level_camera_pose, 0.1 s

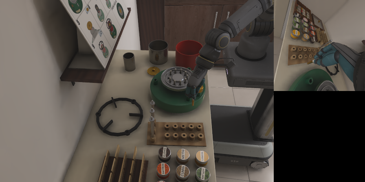R 163 618 565, -1 100 -1, -76 -1 -65, 0, tips 13 34 105, 20 45 105, 5 47 106. Base. Camera 775, -6 71 70, 100 9 0
R541655391499600499424499435000t500500500i500500500m500500500 B500500500

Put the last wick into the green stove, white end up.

R533645408500600500411500454000t500504499i500499500m500499499
